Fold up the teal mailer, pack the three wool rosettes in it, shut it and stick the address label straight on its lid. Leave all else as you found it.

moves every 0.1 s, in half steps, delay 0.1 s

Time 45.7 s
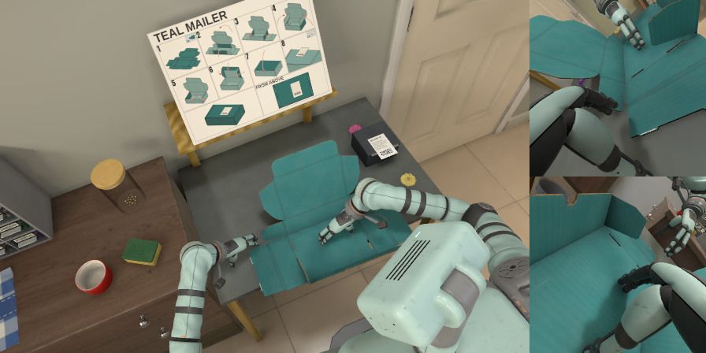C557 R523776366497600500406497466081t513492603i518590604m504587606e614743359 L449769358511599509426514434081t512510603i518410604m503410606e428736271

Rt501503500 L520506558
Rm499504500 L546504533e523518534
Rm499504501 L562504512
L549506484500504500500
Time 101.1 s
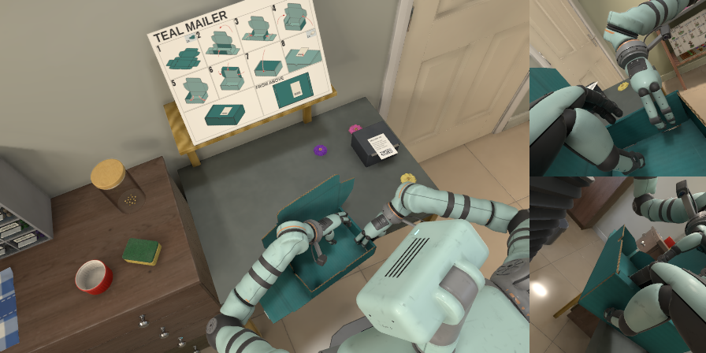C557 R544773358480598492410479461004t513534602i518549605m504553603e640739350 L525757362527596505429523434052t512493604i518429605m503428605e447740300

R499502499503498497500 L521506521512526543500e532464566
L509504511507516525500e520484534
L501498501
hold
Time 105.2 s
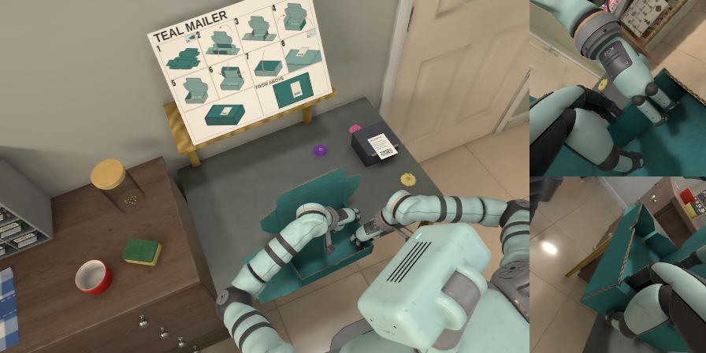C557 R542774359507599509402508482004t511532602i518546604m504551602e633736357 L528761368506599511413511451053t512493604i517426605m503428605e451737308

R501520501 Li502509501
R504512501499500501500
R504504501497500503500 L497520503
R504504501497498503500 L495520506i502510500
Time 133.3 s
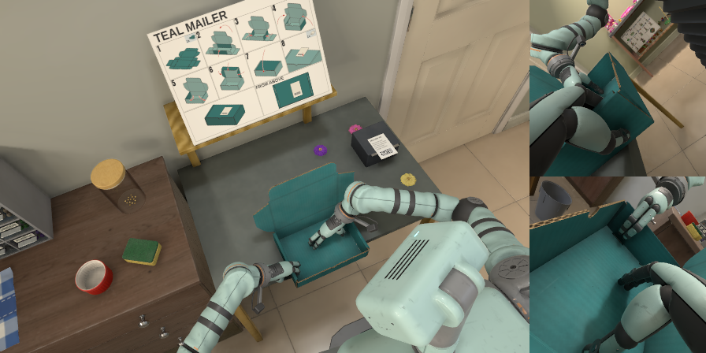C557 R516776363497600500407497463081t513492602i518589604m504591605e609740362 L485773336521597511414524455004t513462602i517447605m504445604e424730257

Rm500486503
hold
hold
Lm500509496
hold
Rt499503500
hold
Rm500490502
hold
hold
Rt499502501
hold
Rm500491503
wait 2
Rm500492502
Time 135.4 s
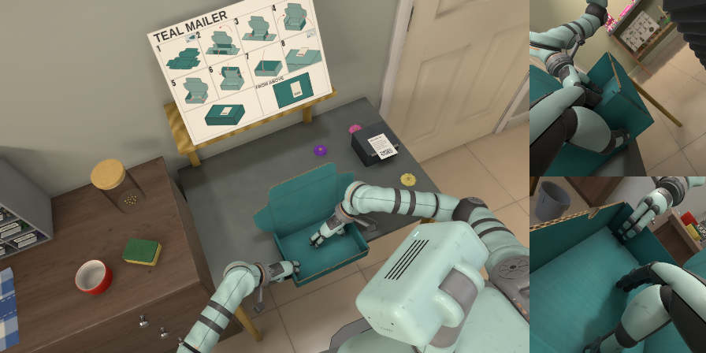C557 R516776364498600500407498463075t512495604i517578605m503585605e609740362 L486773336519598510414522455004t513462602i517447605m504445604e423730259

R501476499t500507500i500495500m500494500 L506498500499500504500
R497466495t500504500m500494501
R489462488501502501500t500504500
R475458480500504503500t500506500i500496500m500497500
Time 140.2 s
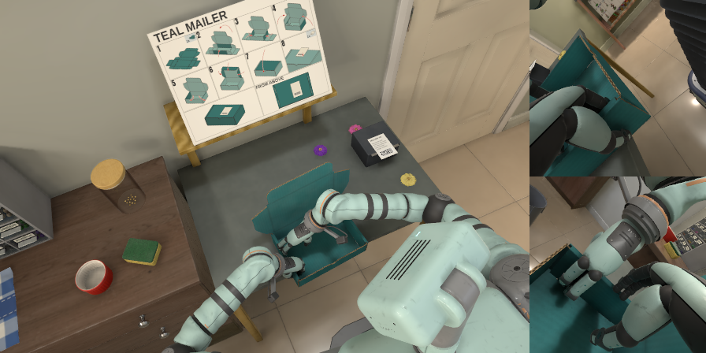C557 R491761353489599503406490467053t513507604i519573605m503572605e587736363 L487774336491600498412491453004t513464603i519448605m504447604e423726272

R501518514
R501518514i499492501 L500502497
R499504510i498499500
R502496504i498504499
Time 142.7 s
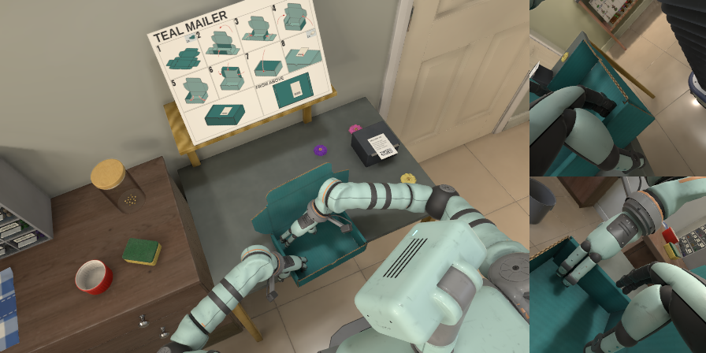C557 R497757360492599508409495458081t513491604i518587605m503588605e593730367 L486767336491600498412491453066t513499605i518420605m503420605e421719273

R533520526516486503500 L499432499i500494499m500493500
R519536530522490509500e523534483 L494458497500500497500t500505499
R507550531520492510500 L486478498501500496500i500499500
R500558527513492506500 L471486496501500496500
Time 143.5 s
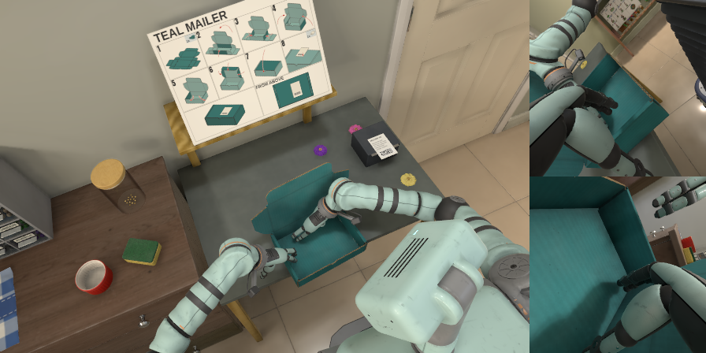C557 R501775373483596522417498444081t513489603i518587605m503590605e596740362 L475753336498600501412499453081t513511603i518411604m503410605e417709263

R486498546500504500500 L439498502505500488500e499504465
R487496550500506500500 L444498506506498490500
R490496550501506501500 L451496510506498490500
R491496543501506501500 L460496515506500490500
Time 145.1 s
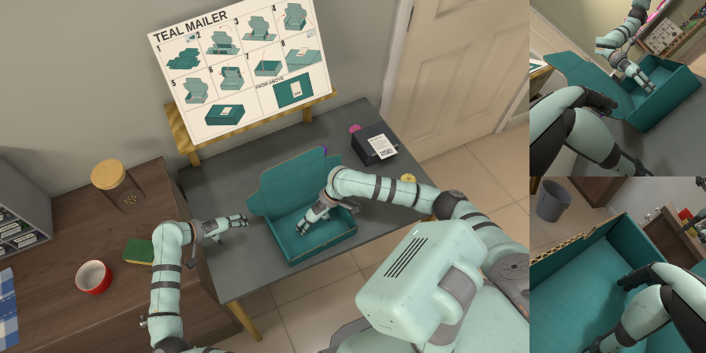C557 R507775375498600499409498458081t513489603i518588605m503590605e596736364 L445749364532593517418536455081t513511603i518411604m503410605e423721277

R503514497 L496494510501498499500
L500496503
hold
hold
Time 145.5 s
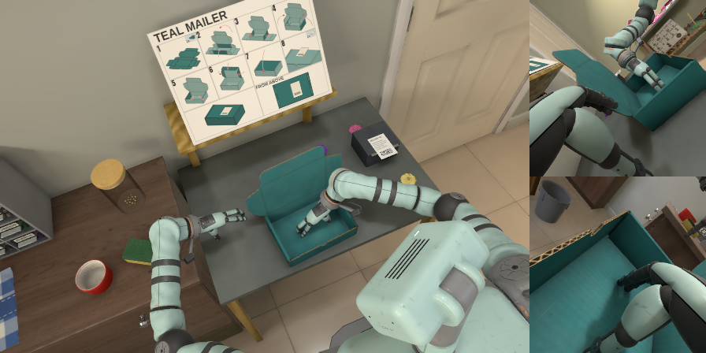C557 R507776375497600499409497458081t512489603i518588605m502590604e597737364 L444749366533593518419537455081t513511603i518411604m503410605e423721279

Rm502500501
R503512500t501501500
hold
Rt501502501
Rm501500502
hold
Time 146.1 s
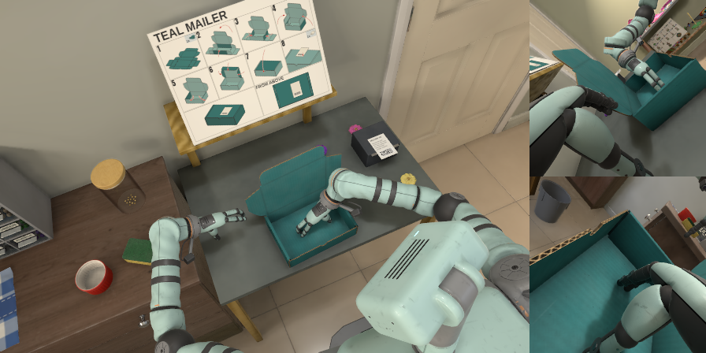C557 R506776375497600499409497459081t512489603i518588605m503590605e596737364 L444749366533593518419537455081t513511603i518411604m503410605e423721279

Rt501502500
Rm502499501
L496498513501504499500
L489500536501508499500
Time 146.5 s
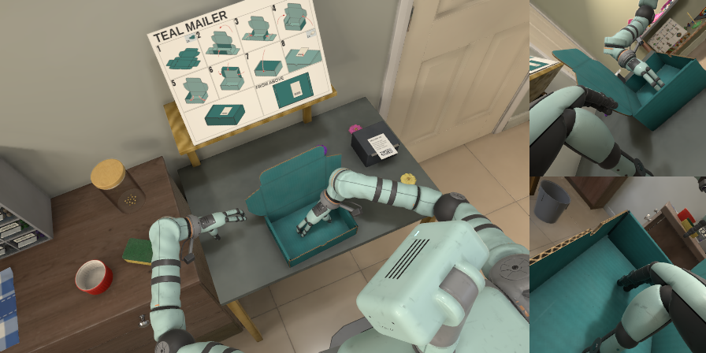C557 R507776375497600499409497459081t513489603i518588605m503590605e597737364 L444749367533593518418538456081t513511603i518411604m503410605e424721281

Rt502503500 L491500546501512499500e533502575
Rt502504501 L500500545501512499500e538502577
Rt501505501 L518498537500512500500e536504565
Rt501506502 L535496526501508501500e528510541
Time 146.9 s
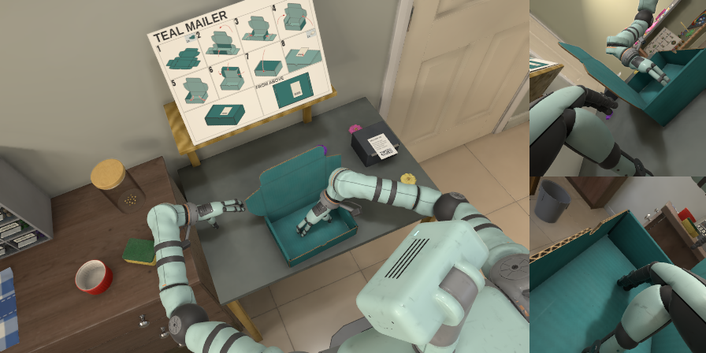C557 R506776375497600499409497458081t513489602i518588605m504590605e597737364 L444749376537592515415540464081t513511603i518411604m503410605e431721296

Rt501507502 L536498511501504501500e514510515
Rt501508502m501498502 L522496493
Rt501507502 L516498476500498497500
Rt501506501m500497501 L516498464503494494500
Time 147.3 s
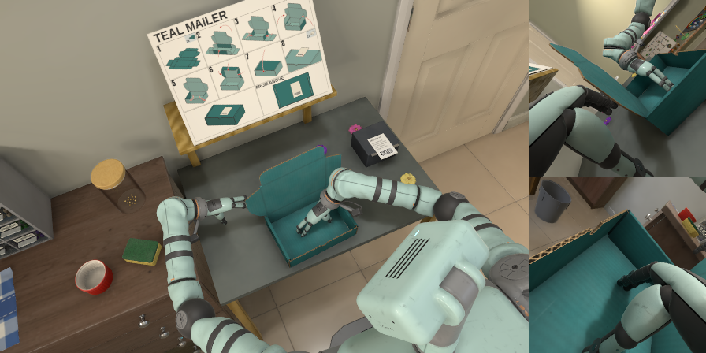C557 R507776375497600499409497458081t513490603i518588605m504591605e597737364 L450749376537592515415540465081t513511603i518411604m503410605e431724294

L522502458504486493500
Rt501505501m500496501 L526504456504478490500
L530502460504474490500
Rt501503500 L539500468503472494500
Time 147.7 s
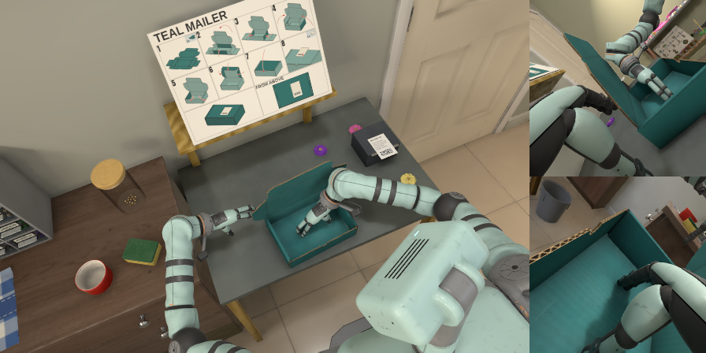C557 R506776374498600499409497458081t513490603i518588605m505591605e596737364 L455750367539589524424546454081t513511603i516414605m503410605e427731277

L548498479501470499500i503496499
Rm498496502 L556496488500468500500i503494498
Rt500504501 L561496504500464500500
Rt499503501m497497502 L562494521500458500500i504492497
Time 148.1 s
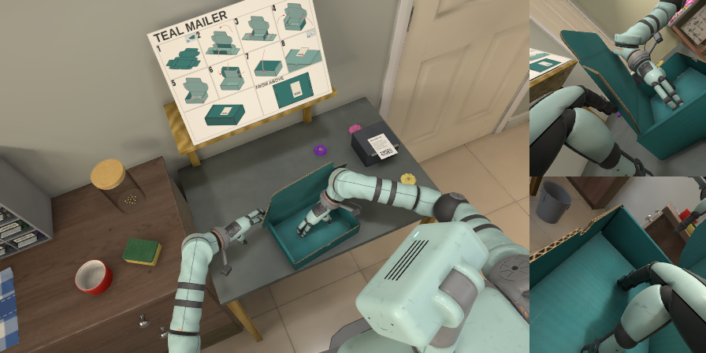C557 R507776374497600499409497458081t514491603i518588605m506587605e597737364 L465749365532589534440547435081t513511603i513416606m503410605e426734266

R501514501m497499501 L560496535500454500500i507490497
Rm497502501 L555498546500452500500i508489496e522528536
Rm498503501 L545502551501456501500i507489496e542554549
Rm498505501 L531504552501460501500i505493497
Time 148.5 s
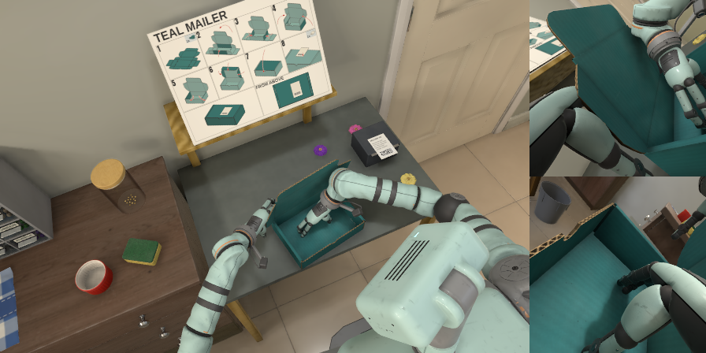C557 R507776375496600499409496458081t514491603i518588605m502584606e597737364 L475749373519588543467547418081t513511603i520409604m503410605e430739271

Rt499504500m499506500 L518504540500472503500
Rm500509500 L510506522499486504500i501498499
Rt499503500m501509500 Li500499499
Rm501508500 Lt500499500i499500500
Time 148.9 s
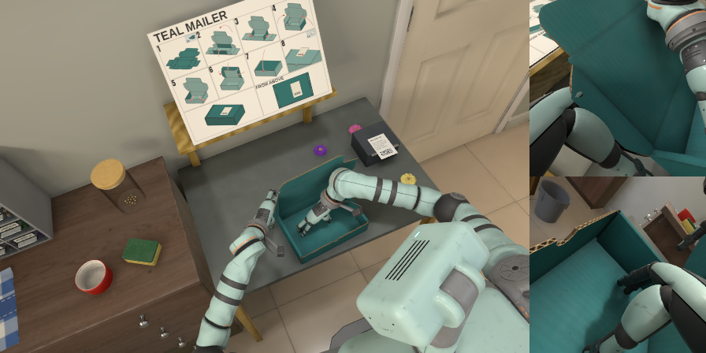C557 R507776375497600499409497458081t513492602i518588605m501590605e596737364 L477749378514588546478548415081t513511603i522407603m503410605e436745275

Rm502505500 L501502484497510506500i499500500
Rm502501500 L495500455499530504500i499500500
Rm501499501 L480502442499544504500i498500500
Rm500497501 L459500450499550504500i498501500e444414461
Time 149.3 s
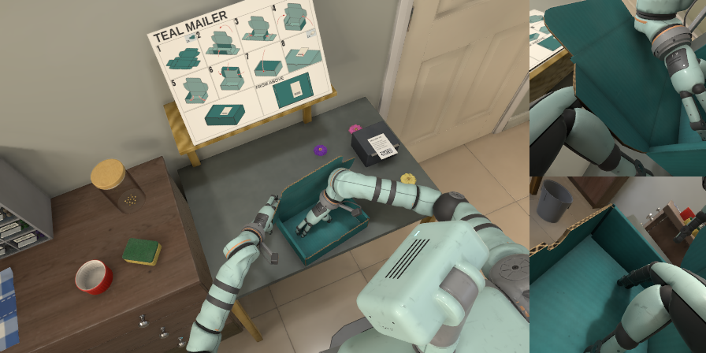C557 R507776375498600499409498458081t511491602i518588605m505596604e596736364 L475750370521588542460547421081t513510603i519408603m503410605e427735268

R503500500t502503500m499495501 L441498467499550501500
R503480500i500502499m499493501 L432496480500548500500i500502501
R501442501m499493501 L452494476503538500500i500502501
R501404499t500497501m499497500 L484494461503520500500
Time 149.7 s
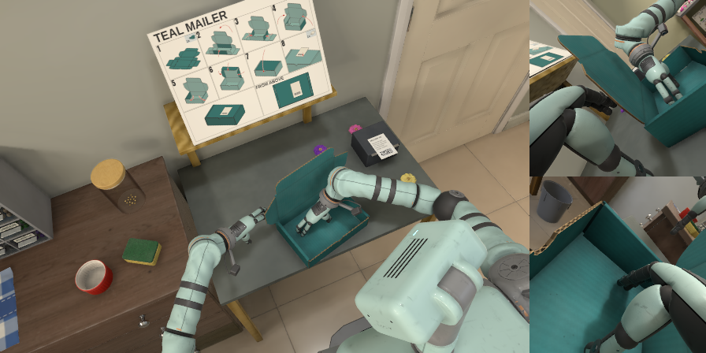C557 R506771375499600499409498458081t513494602i518587605m504590605e597734366 L462750364534588533436547439081t513510603i518409604m503410605e423728265

R505408497t500496501 L508496446
R511438499t500496501i500503499 L526496438
R533466511497500503500m500501500 L554500454492508509500
R564482525496500507500 L588502482482518524500
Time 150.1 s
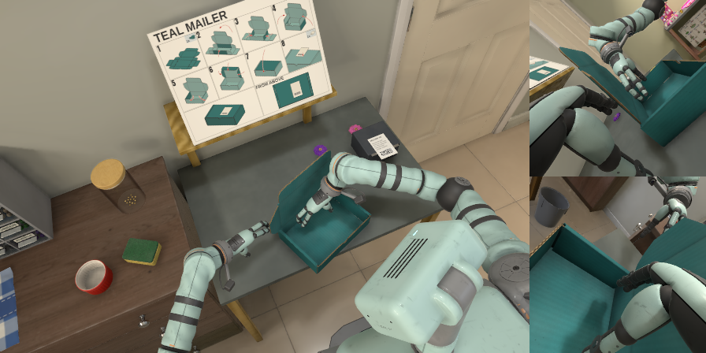C557 R509756376498600499409497458081t513489603i518588605m503589605e600726370 L468750352532590530432544441081t513510603i518410604m503410605e421725257

R591492536495500509500 L614504508474524535500
R607496542494500510500e590514484 L625506523471526541500
R616496544494502513500 L613514526475524537500
R620494546492502515500 L588524522480518528500
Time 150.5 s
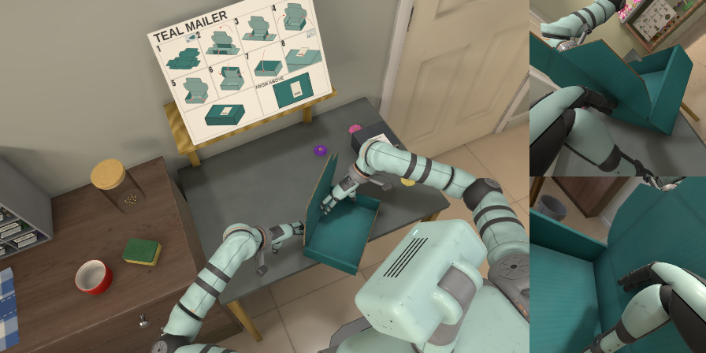C557 R532755385489599495409488459081t513489603i518588604m503590605e620728367 L492753355509599506414511450081t513510603i518411604m503410605e424718284

R610492539492500515500 L555542514488510516500
R591492533494500516500 L526562507
R558488541492500515500 L508570500
R520484556492500515500 L501570499
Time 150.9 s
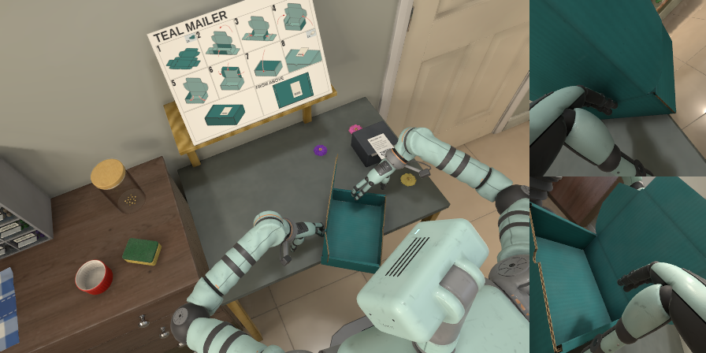C557 R551753394476597490412474461081t513489603i518588604m503590605e633728362 L500766357502600500412502453081t513510603i518411604m503410605e430725292

R490480577494502513500 L500560500
R472476598494502513500 L499544499
R472480582496500510500 L500530497
R480488544 L500520497
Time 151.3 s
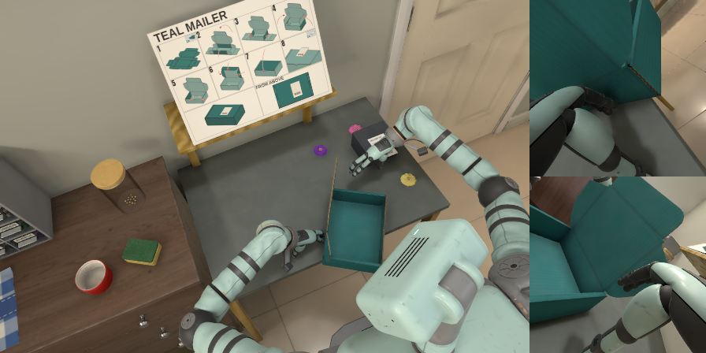C557 R547749412466593484415463463081t513489603i518589604m503590605e619724369 L500777358502600501412502453081t513510603i518411604m504410605e433731291

R491492516 L501512496
hold
R500500500500502500500
hold
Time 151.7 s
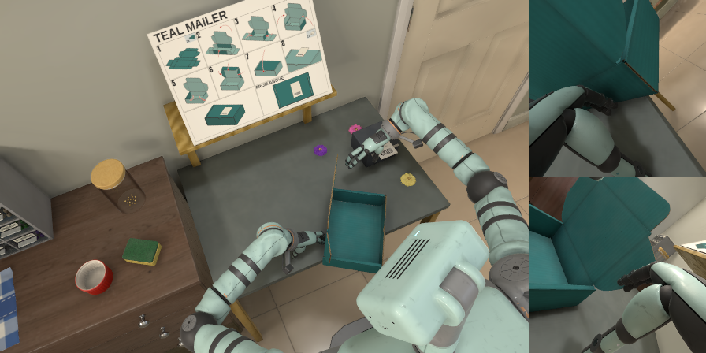C557 R546748414466593485415463463081t513489603i518589604m503590605e615722370 L500777358503600502412503453081t512511603i518411604m503410605e433731290

L499510499m501500501
R499496499 Lt502499500
Lm501500501
R497496500
Lt501499501i500502501
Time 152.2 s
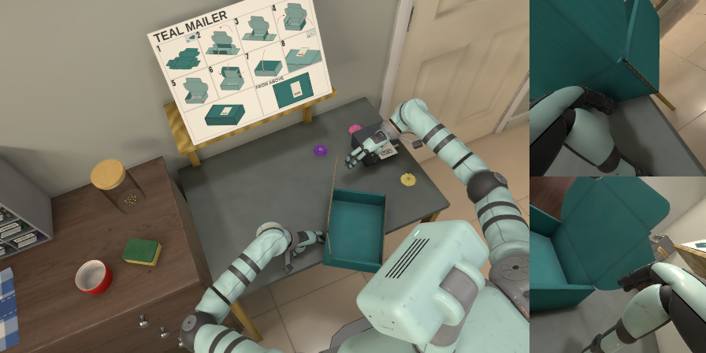C557 R545748415466593485415463463081t513489603i518589604m503590605e615722370 L500777358503600502412503453081t513511602i518411604m503410605e433731290

Lt500493503i500506502m500503501
Lt500486503i500510503m500505501
Lt500483503i500509502m500506501
R500498497500498500500t500504501i500496501m500497500 L500508497t500490502i500502500m500504501
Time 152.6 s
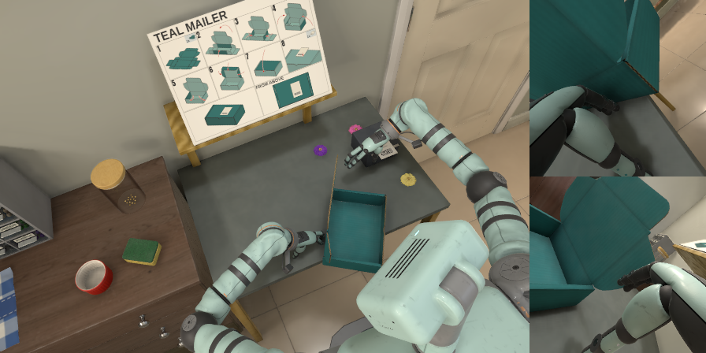C557 R545748415466593485415463463081t513489603i518589604m503590605e615722370 L500777358502600502412503453081t512509603i518418606m503410605e433731291

R501498493504492498500t500510501i500491501m500491500 L499504499t500493502i500498500m500503501
R501500484508484497500t500513501i500489500m500488500 L496496499t501496501i500497499
R503500473511474494500t500513500i500492499m500488500 L489484501t500498501i500497500m500502501
R506502463515466492500t500511500i500491499m500488500 L478470504503502497500t500500501i500497499
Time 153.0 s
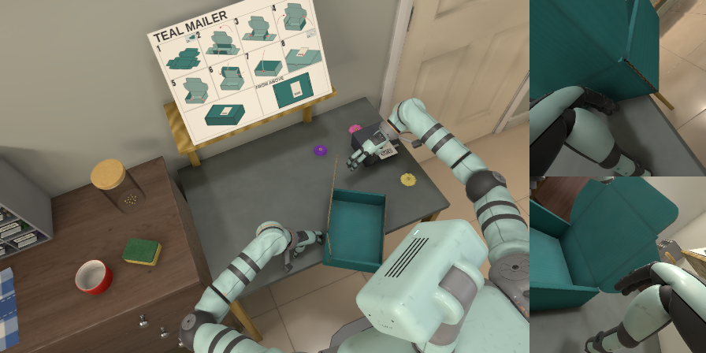C557 R546749412470594486419467451062t513503605i517576605m503578605e615722371 L499776358502600501412502453080t513506604i518415605m503412606e432730291

R508502458518460492500t500512500i500488500m500488500 L456454507506502490500t500504499i500497499
R505504456516458491500t500506500i500488500m500488500 L437448511508502485500t500504499i500497499m500498500
R502506459516458491500t500505500i500495500m500495500 L426450514506504484500
R501508463516460491500t500503500i500497500m500496500 L420454517506504484500i500497499
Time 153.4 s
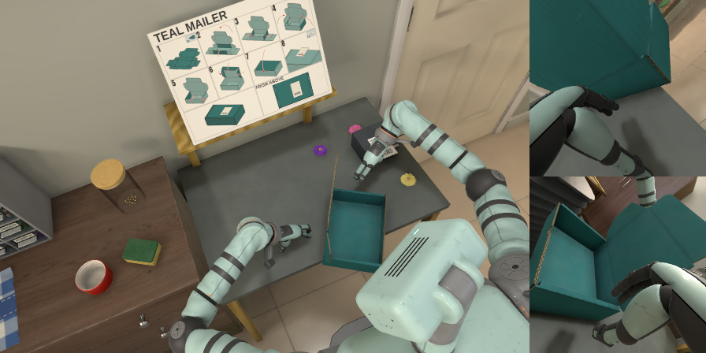C557 R547750403480598492437481425040t513512605i517564605m503564605e614721371 L486765361512599506411513456081t513510604i518413605m503411606e427725285

R501510466516460491500t500503500 L413456519508502485500
R501512469516458491500i500497500 L405456520509502484500
R500514470516462491500t500512498i500491499m500495499 L401456521509504484500
R500518473514468494500t500504500i500498500m500498500 L403460521508504485500
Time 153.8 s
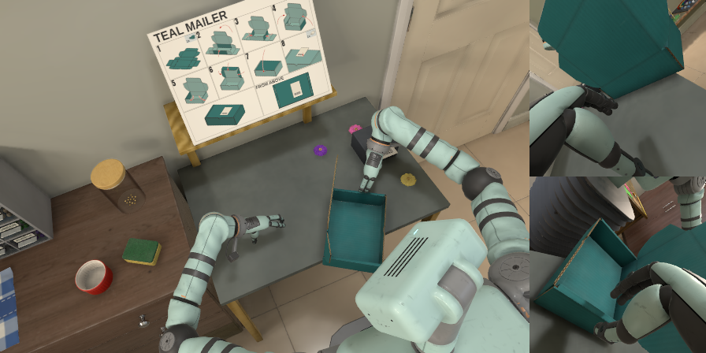C557 R547754397489599500462496408031t513517604i517560605m503562605e612720372 L465756366524596511413527459081t513511603i518411604m503410606e424722281

R502522483508478497500t500499500i500503500m500501500 L413464519506502487500
R502528491503490497500 L426468517505502488500
R501538496 L447478512504502493500
R501544499 L469486507501500496500
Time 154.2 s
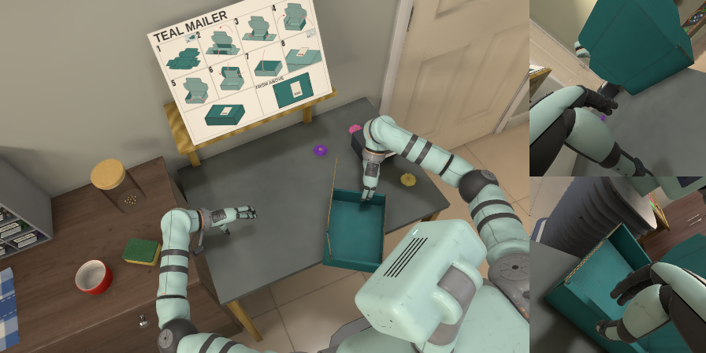C557 R547761395491600503472500404033t513517604i517563605m503563605e610723371 L449750370534593515415537463081t513511603i518411604m503410606e425720285

R504538498 L487492502501500499500
R503526497
R501512499
hold
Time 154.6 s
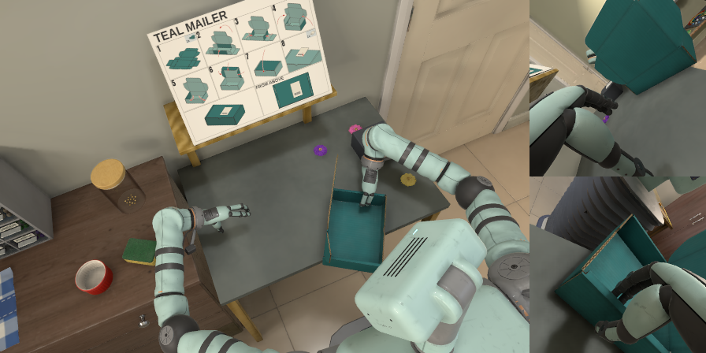C557 R547768395491600502472500404034t513516604i517563605m503563605e609727369 L447749370534593516415538463081t513511603i518411604m503410606e425719286

hold
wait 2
R503498497
R505498497
hold
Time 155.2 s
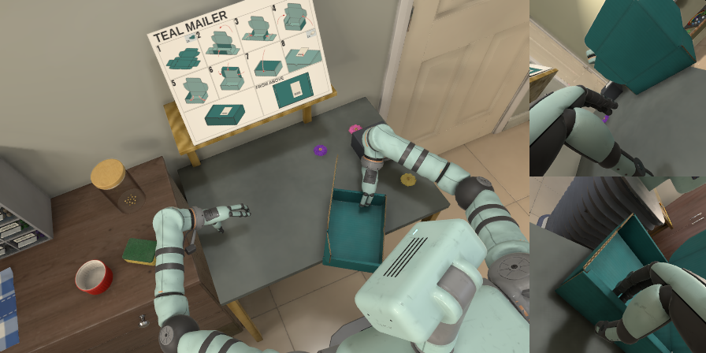C557 R548768395491600503472500404034t513516604i517563605m503563605e610727369 L447749370534593516415538463081t513511603i518411604m503410606e425719286

hold
Rm500499500
Rt500505500i500496500m500495500
hold
Ri500496500m500495500
Rt500504500i500496500m500495500
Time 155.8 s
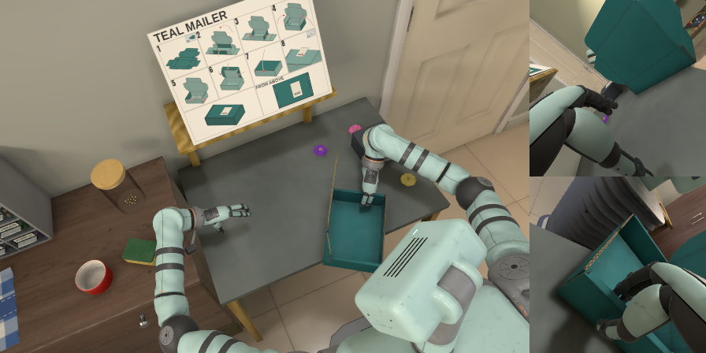C557 R548768395491600503472500404026t513520604i517560605m503558605e610727369 L447749370534593516415538463081t513511603i518411604m503410606e425719286

Rt500504500i500496500m500495500
Ri500496500m500495500
Rt500504500i500496500m500495500
Rt500504500i500495500m500495500
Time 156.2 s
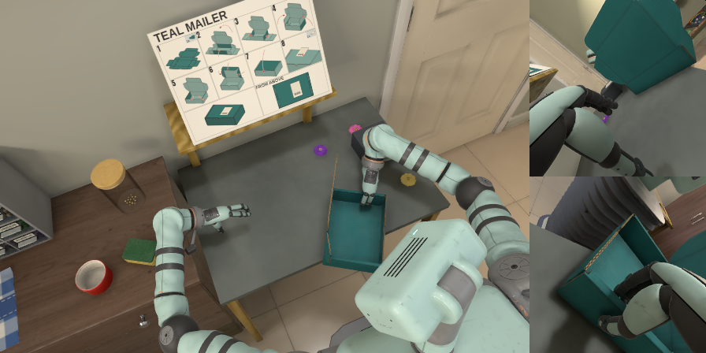C557 R548768395491600503472500404017t513524604i517555605m503552605e610727369 L447749370534593516415538463081t513511603i518411604m503410606e425719286

Rt500504500i500495500m500495500
Rt500504500i500495500m500494500
Rt499500500i500495500m500499500
Ri500495500
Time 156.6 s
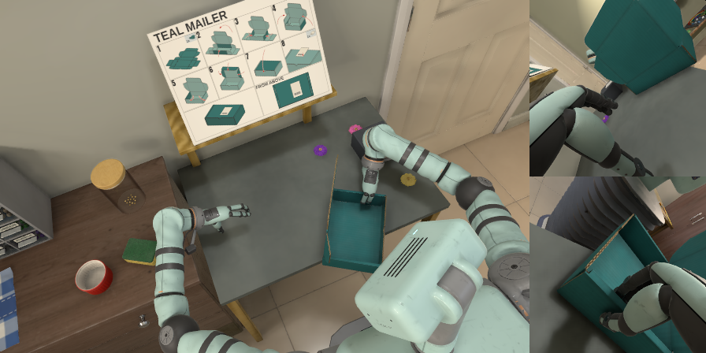C557 R548768395491600503472500404009t513527605i517549605m503548606e610727369 L447749370534593516415538463081t513511603i518411604m503410606e425719286

Ri500495500
Rt500502500i500495500m500498499
Rt501512497i500494497m500495498
Rt502521493i499489495m501493497
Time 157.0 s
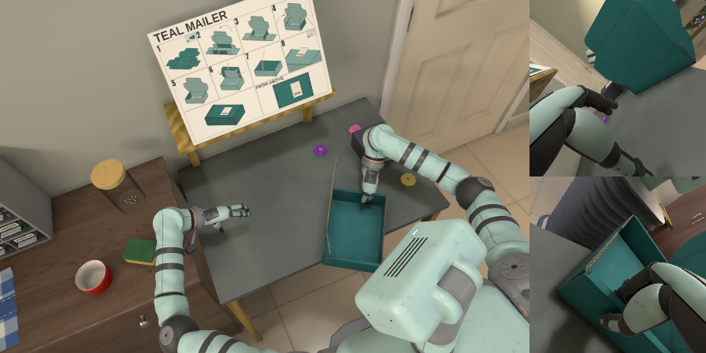C557 R548768395491600503472500404008t513526605i518545606m503547605e610727369 L447749370534593516415538463081t513511603i518411604m503410606e425719286

Rt503526489i499486492m501492496
hold
Ri500485493m500491496
hold
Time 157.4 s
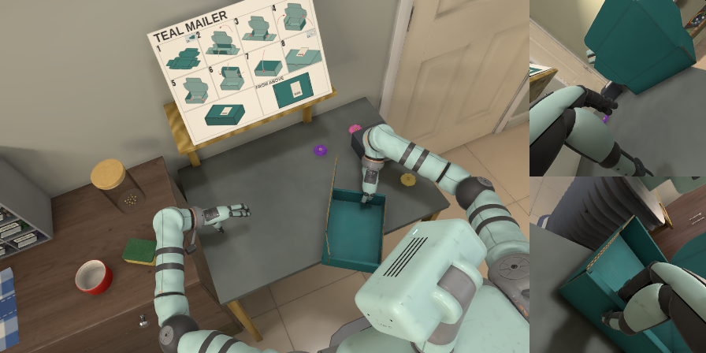C557 R548768395491600503472500404004t512529604i515545605m504546605e610727369 L447749370534593516415538463081t513511603i518411604m503410606e425719286

Ri501484493
hold
hold
hold
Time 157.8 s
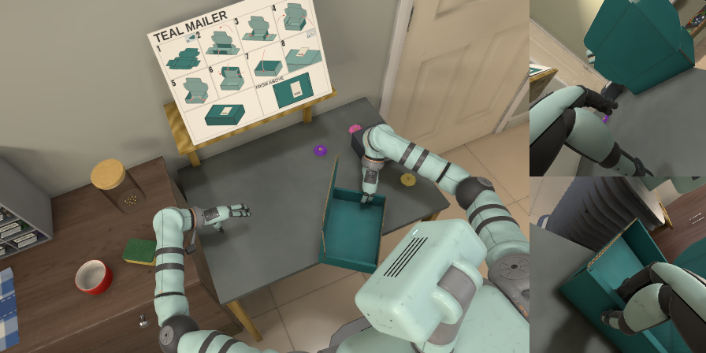C557 R548768395491600503472500404004t514529604i519545605m503546605e610727369 L447749370534593516415538463081t513511603i518411604m503410606e425719286

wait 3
R500496497501504501500
R498496493501510501500
R495498490500516500500
R494498489500524500500
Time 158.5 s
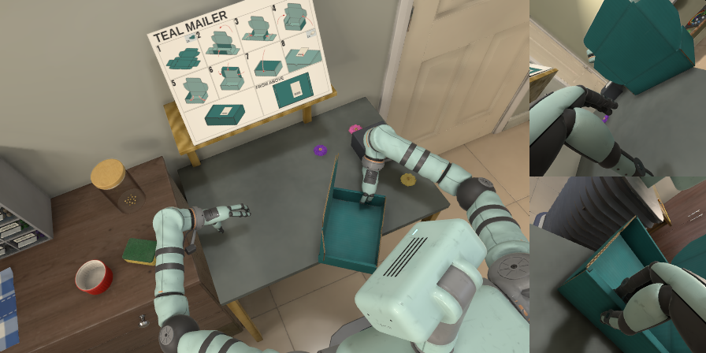C557 R547768394490599504467500406004t513529604i519545605m503546605e611729368 L447749370534593516415538463081t513511603i518411604m503410606e425719286

R491496486500530500500
R489496485500536500500
R488498484500538500500
R489498482500542500500
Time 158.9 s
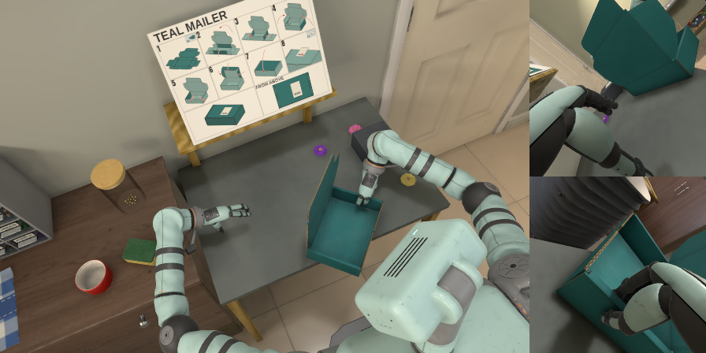C557 R545768391492600506445501417004t513529604i519544605m503546605e616732366 L447749370534593516415538463081t513511603i518411604m503410606e425719286

R488498481500544500500e519526479
R486496482501542501500
R486498482501542501500
R488498484499540501500
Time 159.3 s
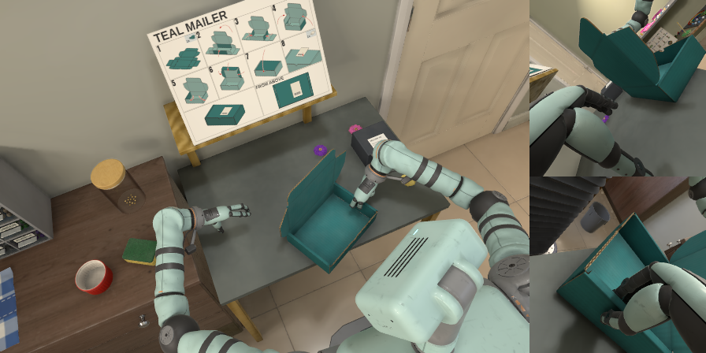C557 R541768388494599509421501439004t513529604i519544605m503546605e621737361 L447749370534593516415538463081t513511603i518411604m503410606e425719286

R489496485499536501500
R491498486500532500500
R492498488500528500500
R495498490500520500500
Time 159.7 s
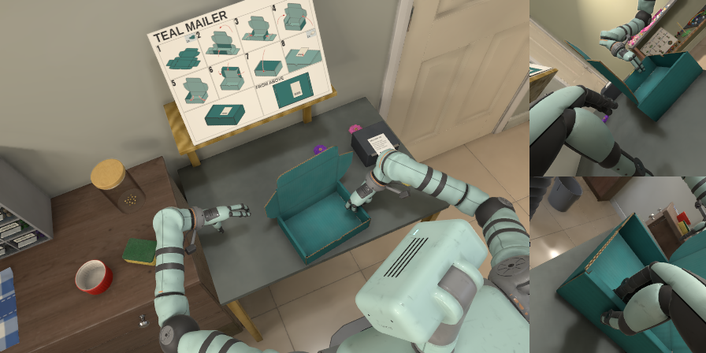C557 R539768385497599510407501463004t513529604i519544605m503546605e624739359 L447749370534593516415538463081t513511603i518411604m503410606e425719286

R497496492500514500500
hold
hold
R501498499t503523490
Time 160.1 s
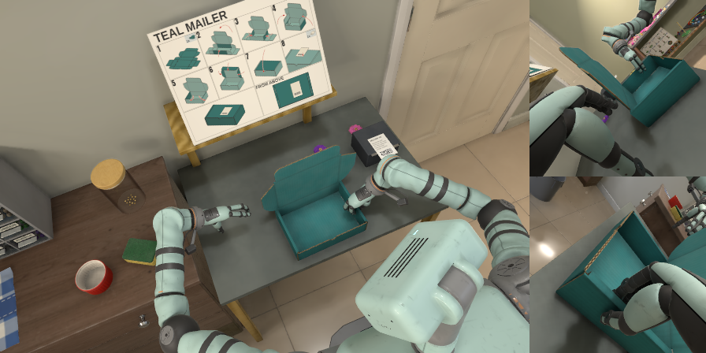C557 R538768384498599510404501471004t513529604i519544605m503546605e625740358 L447749370534593516415538463081t513511603i518411604m503410606e425719286

Rt502512496i498493497m500496498
Rt500499500i500501500m500501500
hold
Rt500499500i501501500m500502500
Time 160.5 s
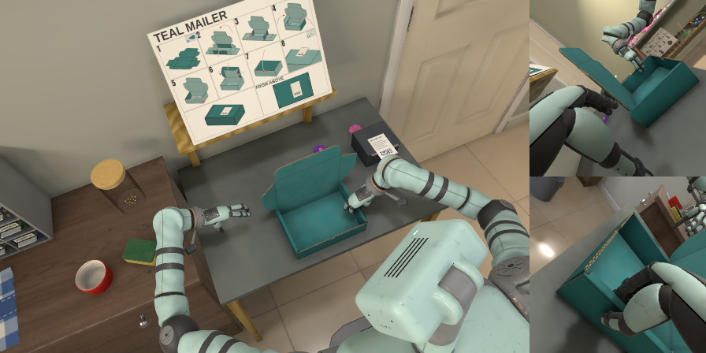C557 R538768384498599510404501471008t513526605i519546606m503547606e625740358 L447749370534593516415538463081t513511603i518411604m503410606e425719286

Rt500499500i500502500m500502500
Rt500498500i500503500m500503500
Rt500492500i500511500m500509500
Rt500488500i499515500m500512500
